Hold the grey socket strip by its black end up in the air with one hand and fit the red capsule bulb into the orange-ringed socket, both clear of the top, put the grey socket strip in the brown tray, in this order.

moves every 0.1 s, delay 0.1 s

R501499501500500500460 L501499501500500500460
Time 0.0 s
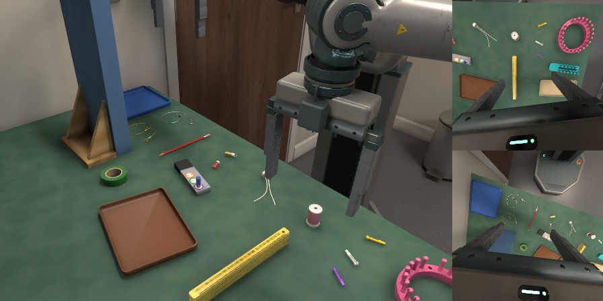C534 R471572478500600500579500438128e445519558 L533599358500600500579500439128e616543374

R501500500500505500460 L499501505500505500460
R502501499500512500460 L496504512500512500460
R502503498500521500478 L492508521500522500460
R502505497500530500500 L487512530500530500460
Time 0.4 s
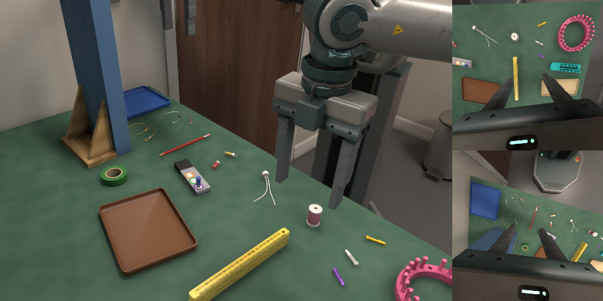C534 R471573478500600500572500431066e445519558 L532600361500600500573500431053e615544374

R502507495500537500500e501496495 L484514537500537500481
R502509494500541500500e501495494 L482516541500541500500
R502511492500543500500e501495492 L481517543500543500500
R502513491500544501500e500498491 L481518543500544500500
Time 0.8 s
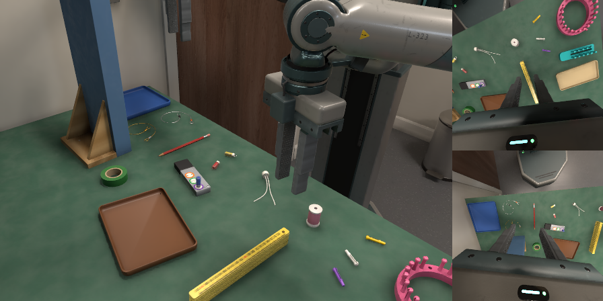C534 R471575476501600500539500408066e446518557 L526605372500600500539500408034e611547375

R502515490500544501500e500498490 L481517544500545500500
R502516489499545500500e501498489 L481518544501545500500
R502516489499545500500 L481517544501545500500
R502516489499545500500 L481517544501544501500
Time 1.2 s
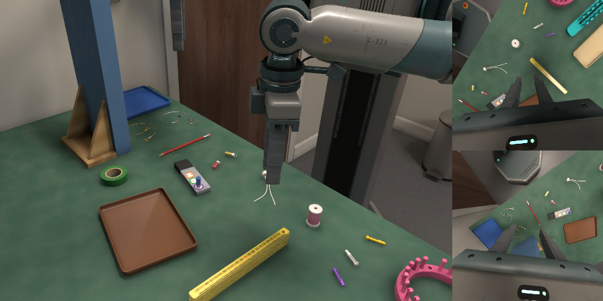C534 R471581473500600500491500400066e446517554 L520611386501600500491500400034e604550377

R502515489500544500500 L481517544500544501500e475509510
R502515490500543500500 L481517544500544501500
R503514490500541500500 L481518544500545500500
R503514491499539501500e501497488 L481518544500545500500
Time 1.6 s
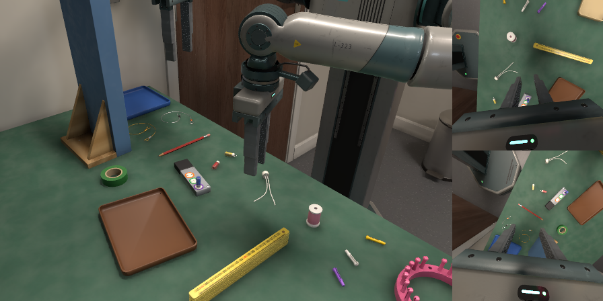C534 R472586470500600500447500415066e446517550 L513616399500600500446500416034e596553381

R502512491500535501500e501497489 L481518544500545500500
R502510492499531500500e501498490 L481517544500545500500
R502508494500526500500e501498492 L482517544501544500500
R502505496499522500500 L481517543501544500500
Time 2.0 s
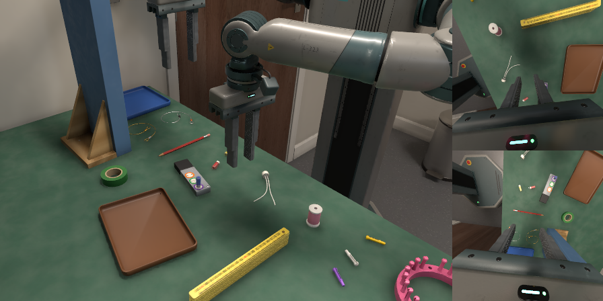C534 R472590467500600500421500439066e446516548 L507622413501600500413500451034e587556385

R502503498500516500500 L481517543501544501500
R502501499500510500500 L481517542500544501500
L483516541500542501500
L484515538500539500500
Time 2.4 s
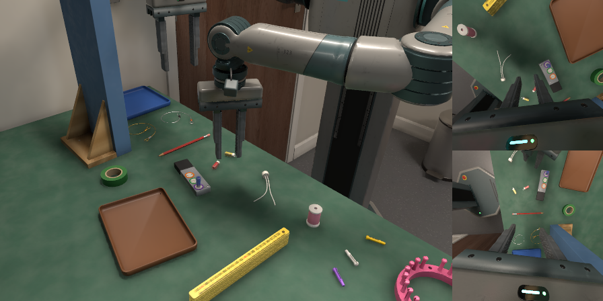C534 R472591466500600500413500451066e447516547 L501628426500600500400500495034e579560391

L486513534500535500500e477507519
L487511530500531501500e478503518
L489509526500526501500e483503515
L491508522500522501500
